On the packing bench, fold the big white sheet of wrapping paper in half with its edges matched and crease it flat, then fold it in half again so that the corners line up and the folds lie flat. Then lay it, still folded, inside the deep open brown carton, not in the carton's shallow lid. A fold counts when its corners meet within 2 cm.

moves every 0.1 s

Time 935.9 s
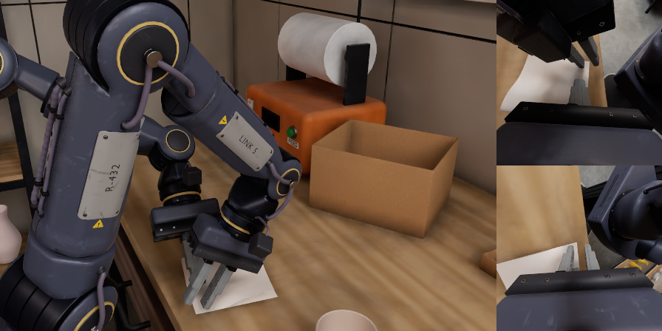C523 R478624405453587484419450471020e470519370 L479625418523574436406500466000e397544448

L494501515
L494501517
L493502518
L493501516
L493501517
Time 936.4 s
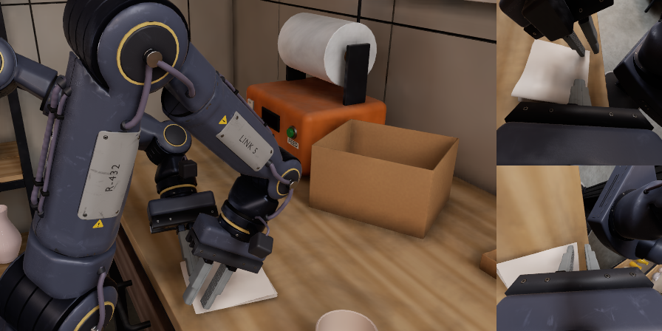C523 R478624405453587484419450471020e470519370 L477625424523574436406500467000e395544451

L493501517
L494501516
L494501515
L494501514
hold
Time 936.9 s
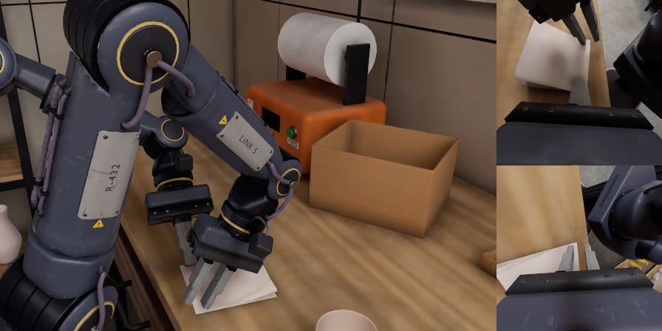C523 R478624405453587484419450471020e470519370 L474625431523574436406500466000e393545454

hold
hold
R498491499500500499540
R498479499
R500470501501497498500
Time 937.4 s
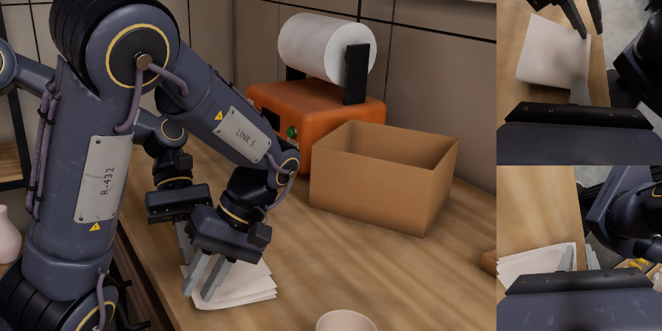C523 R478619405454587484418451470022e468519367 L474625432523574437406500466000e393545454

R503468503502494497500 L498499501
R505475506504491495500 L498490503
R507482508506488494500 L497479506
R507490510507486493500 L496470511
R508493510507485492500 L494470517
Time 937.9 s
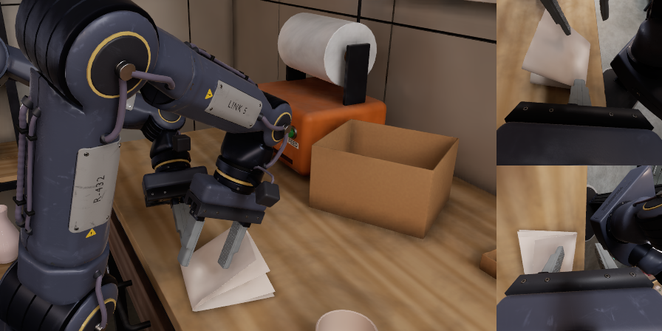C523 R482609409466593484422463450060e465519359 L473616435523574437406500466000e390542453

R508496509506485492500 L492475529
R508496510507485492500 L489481540
R508497510507486492500 L488484546
R508497509507486492500 L489486543
R508497509507486492500 L491489532
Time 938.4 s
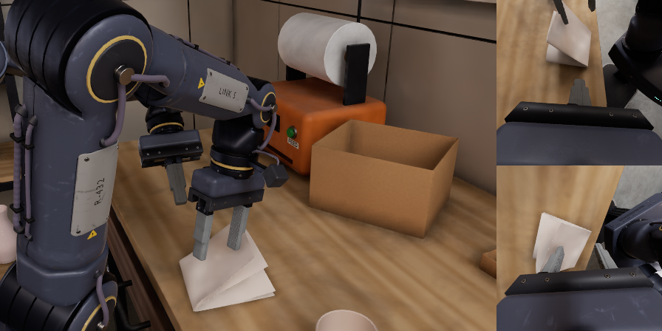C523 R486607414481598488432478430060e464519357 L468607454523574437406500466000e387543458

R508497509507486492500 L494493522
R508497509507486492500 L496496511
R508497510507486492500
R506497508506488494500
R505498506504491495500
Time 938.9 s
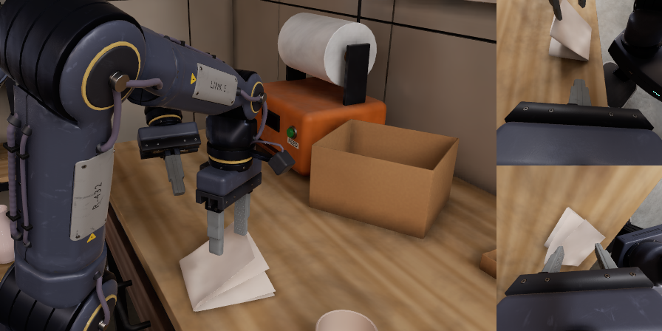C523 R491606419496600497450496414060e463520353 L467606460523574437406500466000e386545460

R503498504503494496500
R501498502502496497500
R500499500501498499500
hold
hold
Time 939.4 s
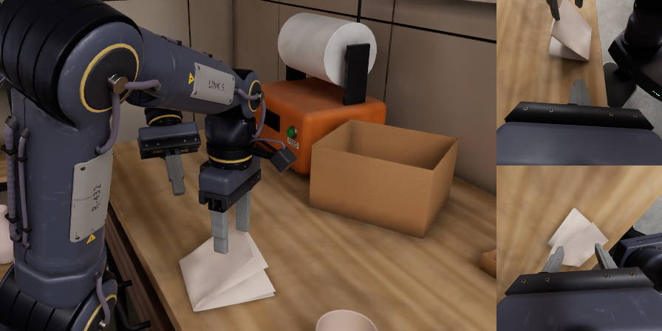C523 R492606420500600500456500410060e463520352 L467606460523574437406500466000e386545460

hold
R491500501500493500495
R484501503500486500500
R480502504500482500500
R480502503500481500500
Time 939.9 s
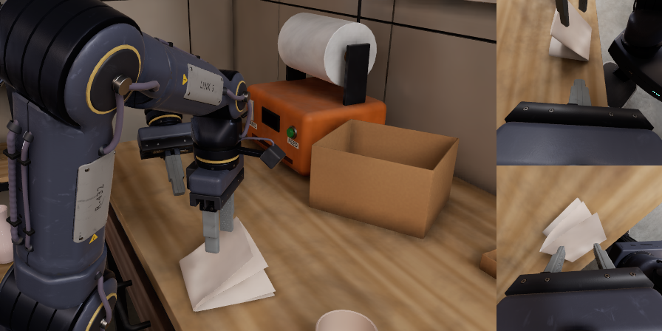C523 R487607421500600500471500404055e463520352 L467606460523574437406500466000e386545460

R480503503501481500500
R481505504501481500500
R481508504500481500500
R483511504500481500500
R484515503500481500500
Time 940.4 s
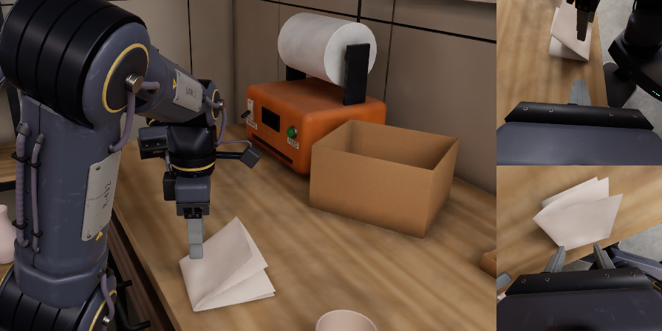C523 R478611423500600500508500400055e464521352 L467606460523574437406500466000e386545460

R486517502500482500500
R488515502500485500500
R492511501500489500500
R495505501501494500500
hold
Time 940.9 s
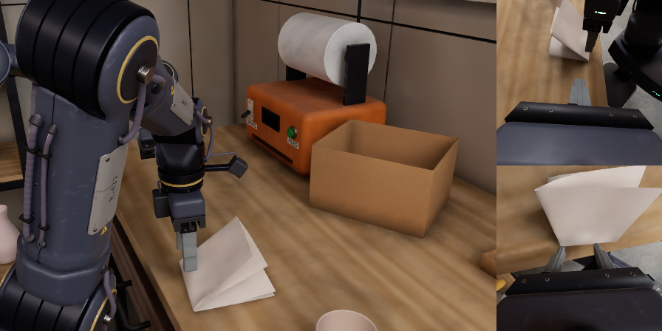C523 R473617424500600500528500404055e466520356 L467606460523574437406500466000e386545460

hold
R499499499500500500500
R499500499
R500506500
R500513500
R500518500 L499499500
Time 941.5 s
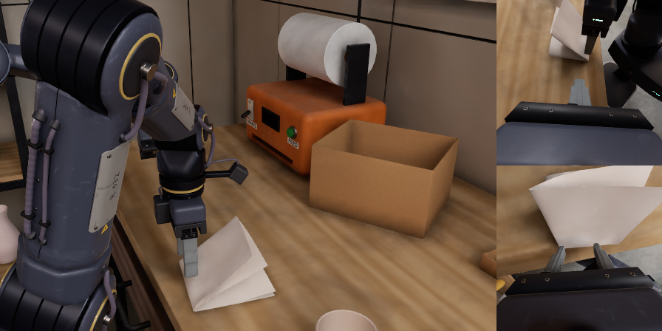C523 R474621425500600500528500404055e466520358 L467606460523574437406500466000e386545460

R499517499
R499514499
R499511499
R499509499
R499508499
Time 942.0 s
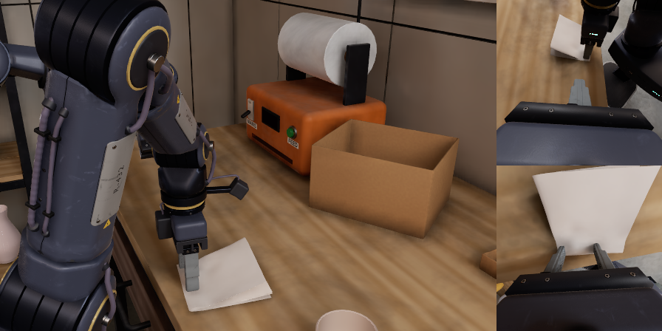C523 R474627425500600500528500404055e467519363 L467605460523574437406500466000e386545460

R499507499
hold
hold
hold
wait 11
R499500499
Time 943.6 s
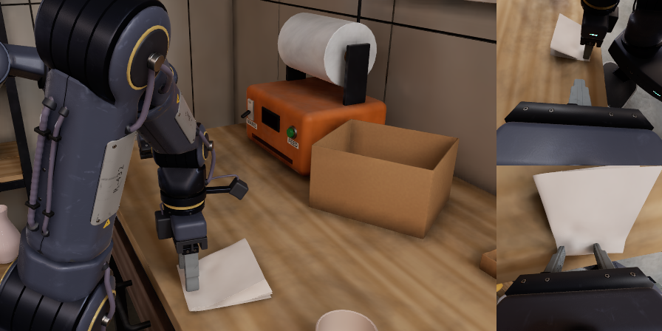C523 R474627424500600500528500404055e467519364 L467606460523574437406500466000e386545460

R499494499
R499488499
R498484499
R498484499
R499487500
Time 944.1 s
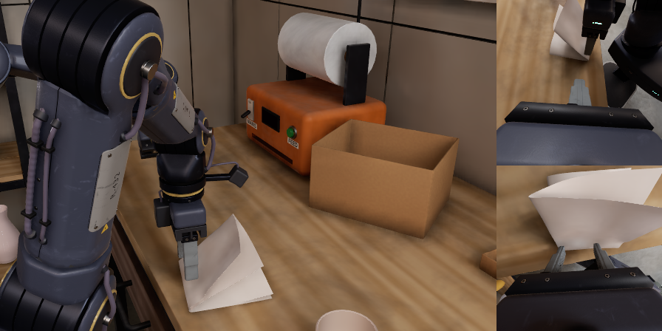C523 R474621424500600500528500404055e466520359 L467605460523574437406500466000e386545460

R499492500
hold
hold
hold
hold
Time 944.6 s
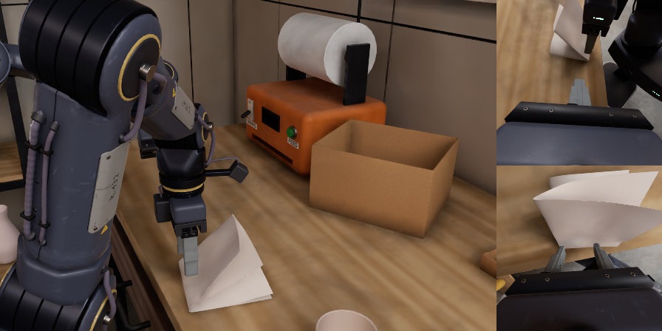C523 R474619424500600500528500404055e466520358 L467605460523574437406500466000e386545460

hold
hold
hold
hold
hold
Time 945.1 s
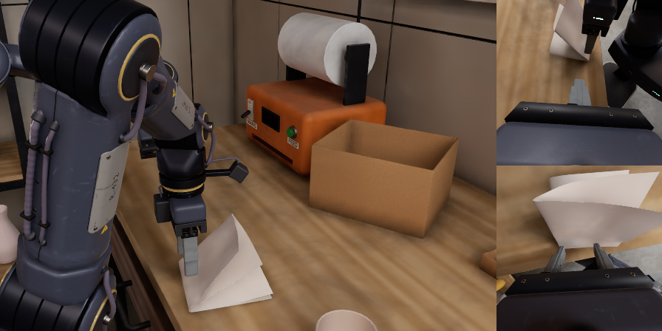C523 R474619424500600500528500404055e466520358 L467606460523574437406500466000e386545460

hold
hold
hold
hold
hold
hold
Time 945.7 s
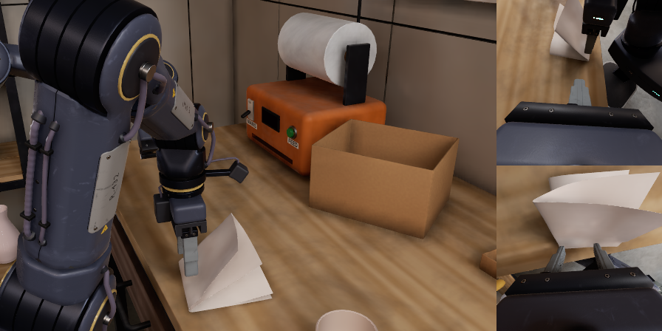C523 R474619424500600500528500404055e466520358 L467606460523574437406500466000e386545460

hold
R501486496500500500535
R503473492
R508466491
R513468492
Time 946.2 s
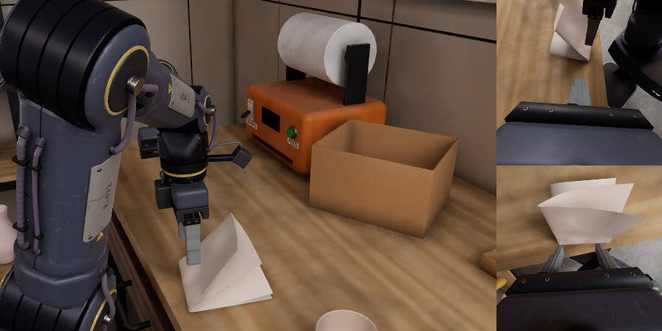C523 R475612422500600500528500404062e464521350 L467606460523574437406500466000e386545460

R520479496502500501500
R525493500504500501500
R525506503505500501500
R520514504506500501500
R515518504506500501500
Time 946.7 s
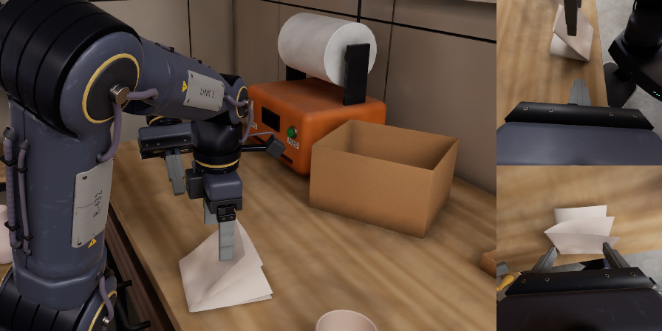C523 R486607422498600506528506404090e463521350 L467606460523574437406500466000e386545460

R513519503505500501500
R510519503505500501500
R507518502504500501500
R505517501504500500500
R504515501503500500500
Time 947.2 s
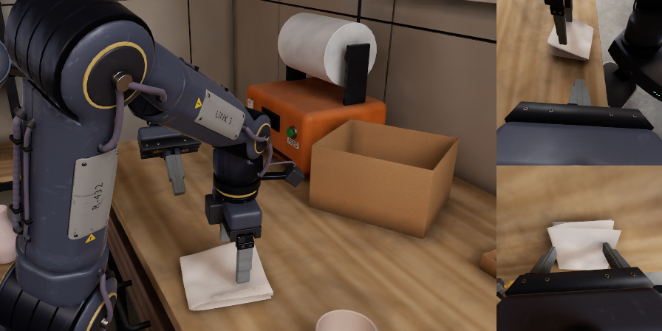C523 R493617424495599514528515405090e464520355 L467606460523574437406500466000e386545460

R503515500503500501500
R503513500
R501507500
R499501500501500499500
hold
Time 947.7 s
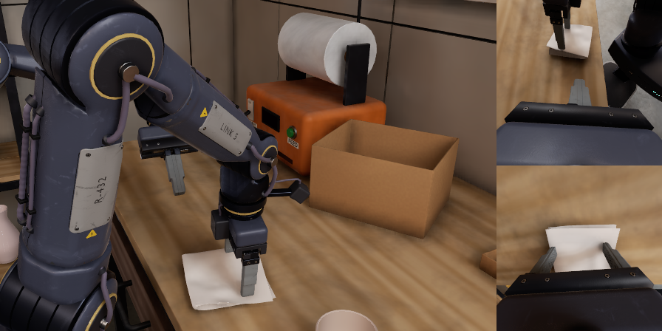C523 R494623424494598518528519406090e465519359 L467606460523574437406500466000e386545460

hold
hold
hold
R499499500
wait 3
R498492500
R497484499
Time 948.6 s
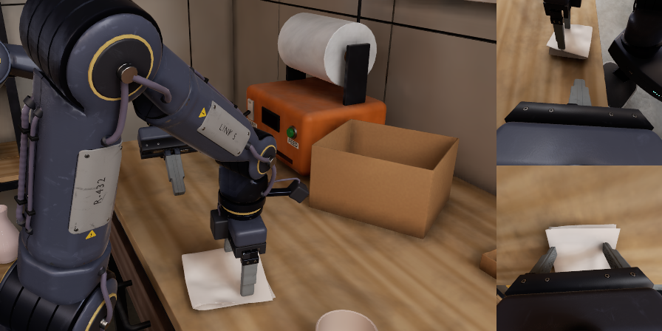C523 R494623425495598518528519406090e465519358 L467606460523574437406500466000e386545460

R497480499
R497481499
R497482499
R497485499
R498490499
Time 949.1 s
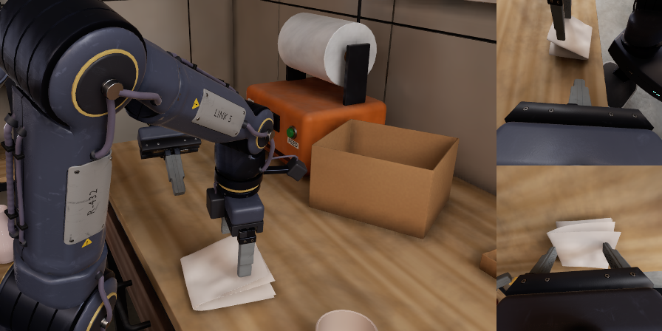C523 R493613424495598518528519406090e463521352 L467606460523574437406500466000e386545460

hold
hold
hold
R500509496495500499460 L494498506502504500500
R502520493490500497500 L489497513504509500500
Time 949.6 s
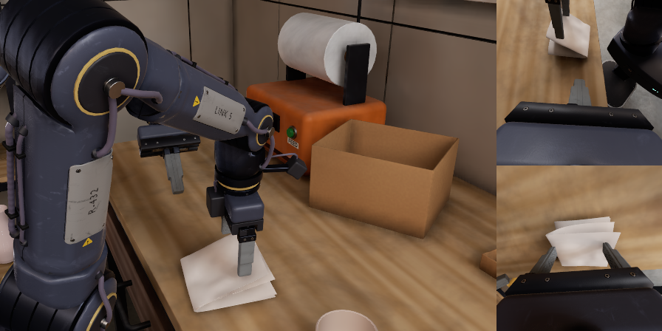C523 R493615423496599514528515405090e463520352 L466605462520575438405501470000e387545461

R503525492488500496500 L485497519506513500500
R503524492489500497500 L483497521507515500500
R502519493492500498500 L482496522507516500500
R501515495 L482497523507516500500
R499510498499502499500 L482497523507516500500
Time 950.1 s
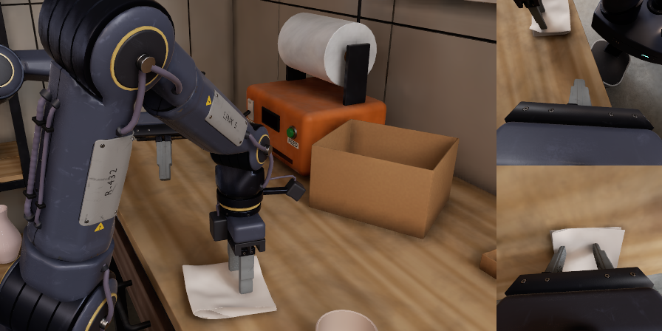C523 R495625421499600500529500404052e467519364 L459604472506582443400503494000e390550462

R497506500500504499500 L482496522507516500500
R493502503500508500500 L482496522507516500500
R489500506500513500500 L482496523508516500500
R486501509500517500500 L482497522507515500500
R486501510500518500500 L484497519506514500500
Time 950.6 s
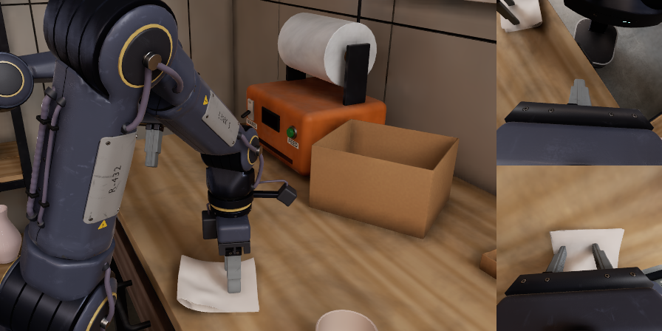C523 R491627423500600500508500400050e468519366 L449602485490589455403502524000e393554463

R485500511500519500500 L488498515505511500500
R485500511500519500500 L492499509504506500500e505499496
R484501510500519500500 L495499503502503500500
R484500510500519500500
R484500510500519500500
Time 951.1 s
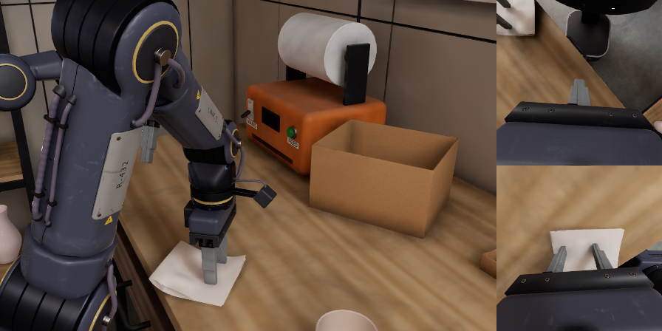C523 R484627429500600500474500403050e468519369 L446602488487591460406501533000e394554462

R485501510500519501500 L499500500
R485500510500519501500
R485500511500519500500
R485501511500519500500
R485500510500519500500
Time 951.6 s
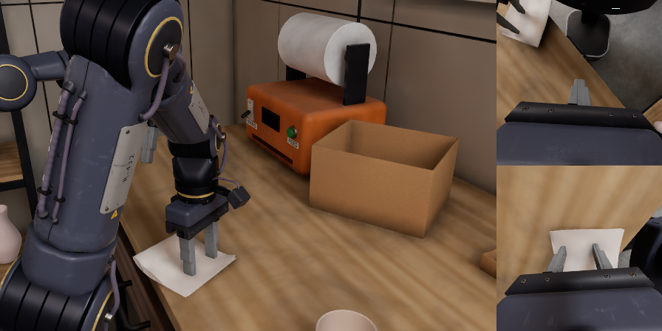C523 R477627434500600500444500417050e469519373 L446602489487591460406501533000e394554462

R484500510501519500500
R485501511501519500500
R485501511500519500500
R485501510500519501500
R484500510500519501500
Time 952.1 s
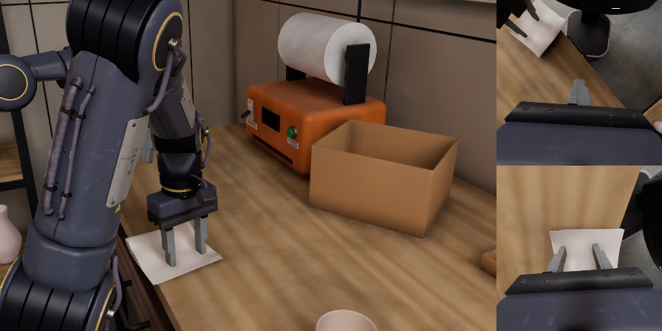C523 R470627440500600500419500441050e468519378 L447602489487591460406501533000e394554462

R485500510500518500500
R489501508500514500500
R492500505501510500500
R495500502
hold
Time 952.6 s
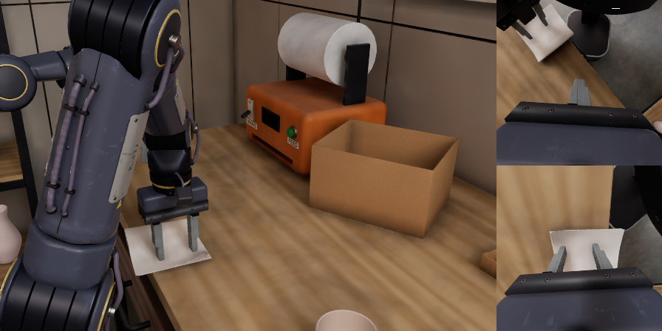C523 R467627443500600500410501456050e468519381 L447602489487591460406501533000e394554462

hold
R506501503500498500500
R514501506500496500500
R518500507500495500500
R516499506500495500500
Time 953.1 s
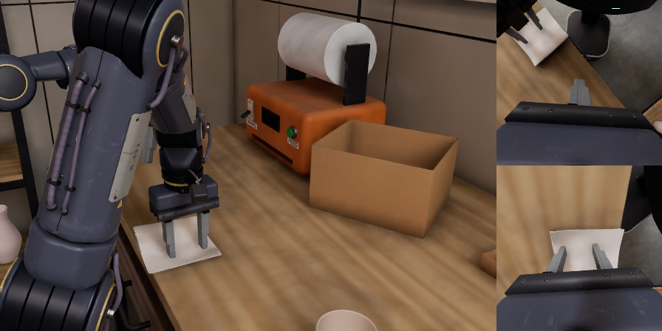C523 R472627445500600500413500451050e468519383 L446602489487591460405501533000e394554462

R510490504500496500500
R501480503
R494472503500497497500
R489471503498494494500
R485472504497490491500
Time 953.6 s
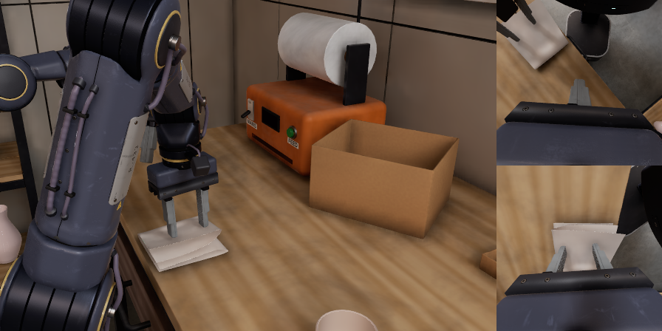C523 R472617447504600499416503446050e468518380 L447602488487591460406501533000e394554462

R482475504497487489500
R480478503497486488500
R480482502496487489500
R481485501496487489500
R481489500496487488500
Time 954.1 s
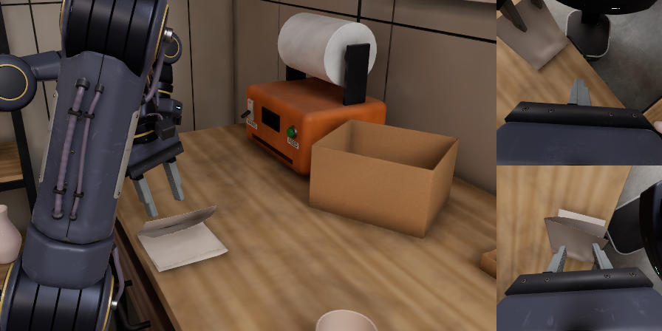C523 R462606449526596496435515426050e465518381 L446602489487591460406501533000e394554462

R481492499496487488500
R481494499496486488500
R481495499496486488500
R482496499497487489500e486498512
R481496498497486489500
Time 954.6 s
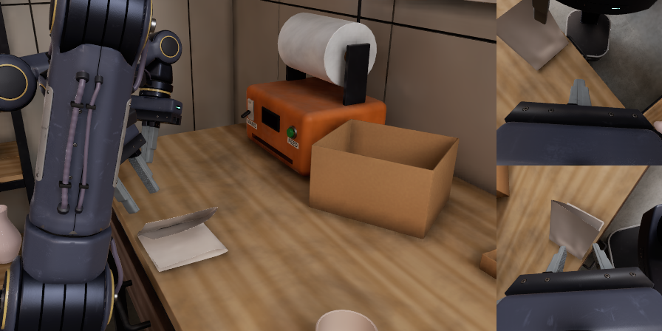C523 R452603448546589500458521412050e460517387 L446602489487591460406501533000e394554462

R482496498496487489500
R483497498496488489500
R486498499497490491500
R490498499499493494500
R494499499499496497500
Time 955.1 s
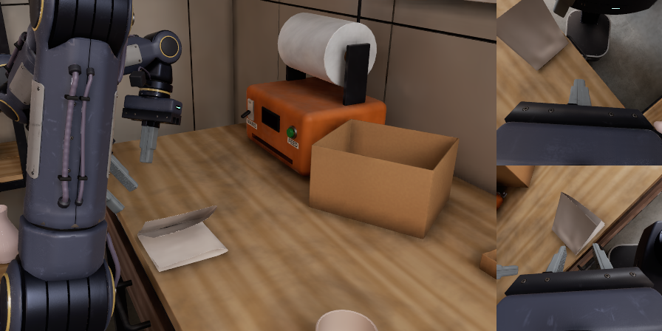C523 R446602448559581505478522405050e454516392 L446602489487591460406501533000e394554462

hold
hold
R499499499
hold
R499501498500499499520
R497508494499495496500
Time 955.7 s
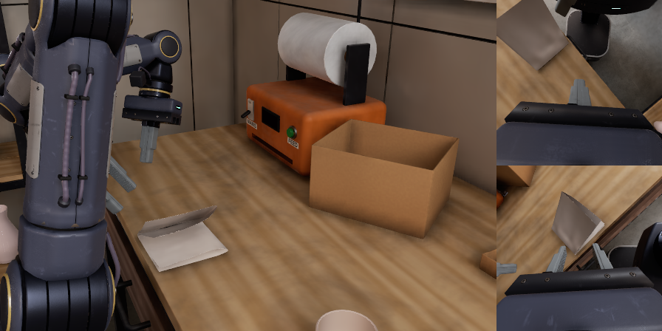C523 R445602448560580505480521404052e453516392 L446602489487591460406501533000e394554462

R495516490498491492500
R493520489497488490500
R493520490497487489500
R495516493497487489500
R496513496497487489500 L499499497
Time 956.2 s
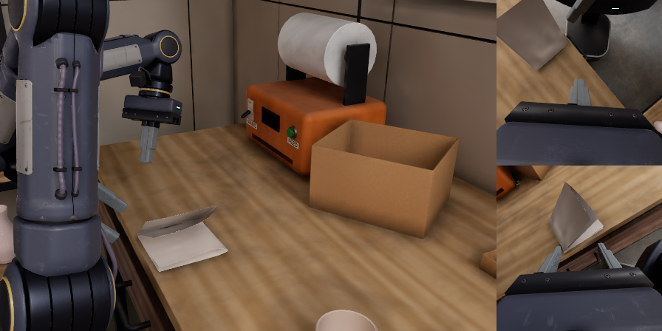C523 R443612443572568516505518402070e445517399 L446602489487591460406501533000e394554462

R497510500497487489500 L501500489
R497509502497486489500 L503501478
R498507503497487489500 L503502471500499500500
R499507503497487489500 L503502469
R499507503497487489500 L503502469500499500500
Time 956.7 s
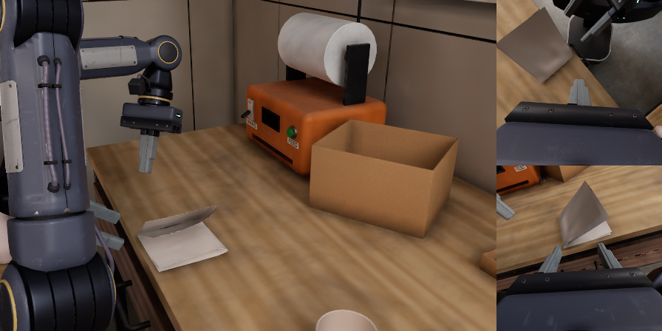C523 R442617445578554531531509405070e435520406 L448603477487591460405500532000e391546457

R499507504497487490500 L504502468
R502508506497489491500 L504502469500499500500
R506509508498491493500 L504502470
R509509508499495495500 L503502475500499500500
R509507507499498498500 L502501480
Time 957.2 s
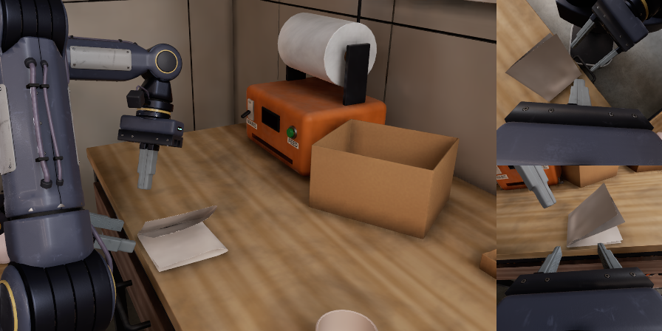C523 R444621448579545541546500411070e428523413 L450605462487591460405500531000e389539451

R505504504 L500501490
R502501501 L500500495
hold
hold
R504501501
R509502504
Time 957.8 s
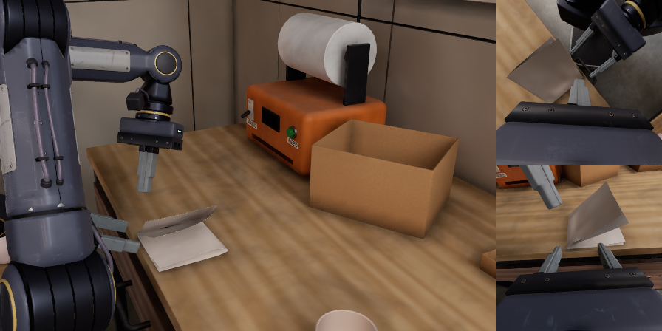C523 R446622450579545541546499411070e429524414 L450605461487591460405500530000e389538450

R511503505
R510502504
R509502504
R507502504
R504501502
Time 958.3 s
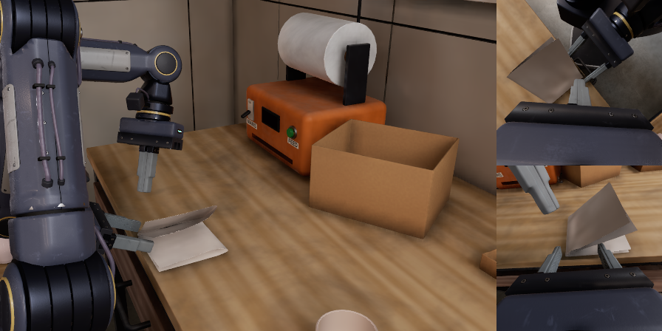C523 R451624452579546540546499411070e431524416 L450605461487591460405500530000e389538450

hold
hold
hold
R497499503501500500460
R495499508501500500460
R494500511500500500460
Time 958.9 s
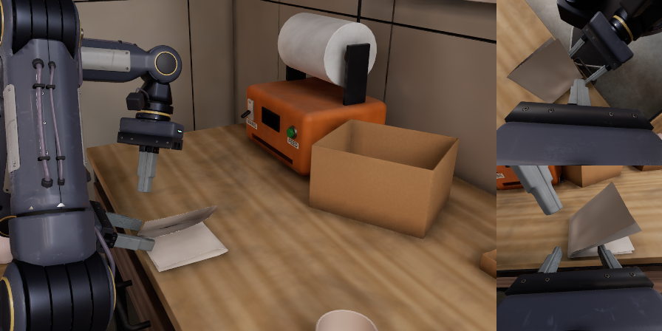C523 R451624454579545541546500411070e431525416 L450605461487591460405500530000e389538450

R494500511
R494500509500500500460
R494500508500500500460
R496501505500499500473
R498501502
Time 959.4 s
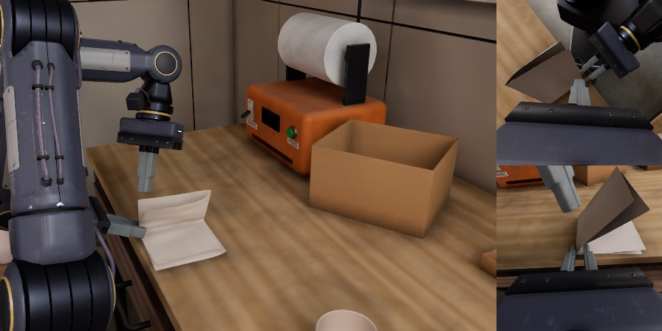C523 R448624459579546541546500411008e430526419 L450605461487591460405500530000e389538450

R500502499
R500502499500500500497
hold
R499500499500500500506
hold
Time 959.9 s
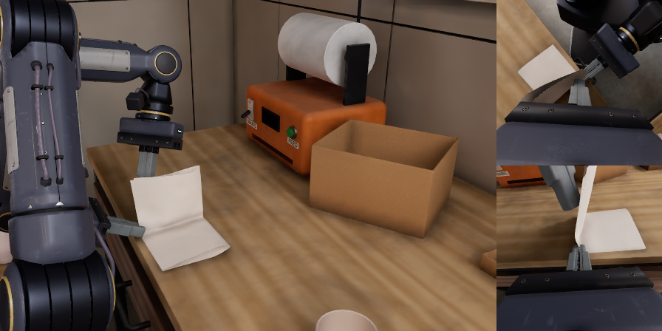C523 R448625459579545541546500411002e429527419 L450605461487591460405500530000e389538450

hold
hold
hold
hold
R500500499
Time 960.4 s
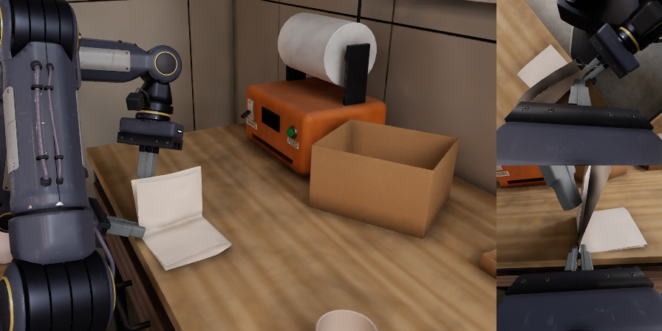C523 R448625459579545541546500411005e429527419 L450605461487591460405500530000e389538450

hold
hold
hold
L504504493
L507508487
L508512484
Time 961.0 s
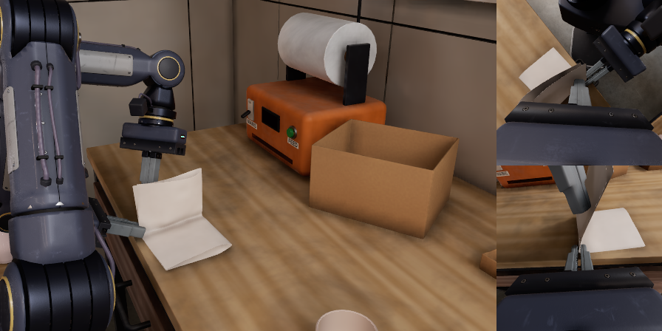C523 R448625459579545541546500411005e429527419 L452606458487591460405500531000e390539449

L507513485
L506515486
L505515487
L503515489
L502515492
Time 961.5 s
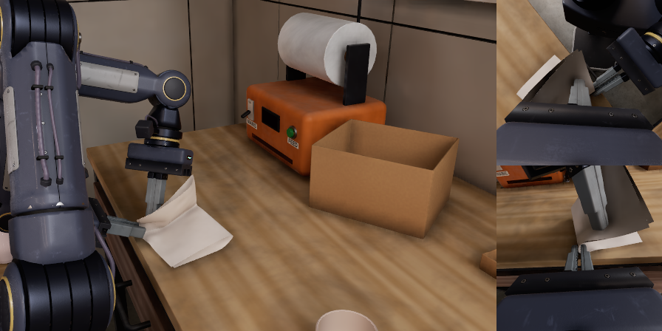C523 R448625459579545541546500411006e430527419 L455615451487591460405500531000e392540448

L502515493
L502515494
L501514495
L500513496
L500512498
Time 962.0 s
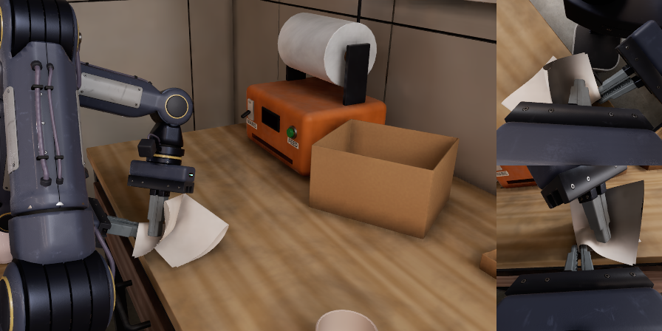C523 R448625459579545541546500411006e430527419 L456622449487591460405500531000e394541448

L500511499
hold
L499503499
hold
hold
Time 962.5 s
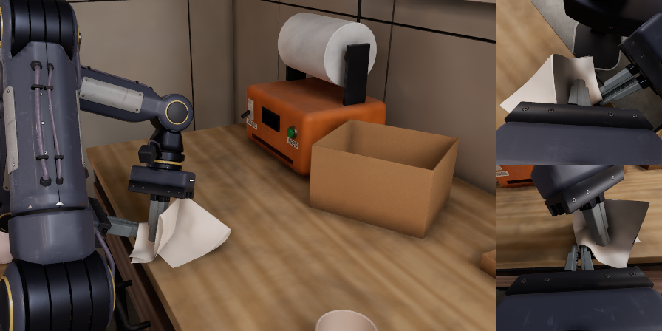C523 R448625459579545541546500411006e430527419 L456624449487591460405500530000e395542448

L500501499
L500496499
L499487500
L498479502
L497474507
L496474510
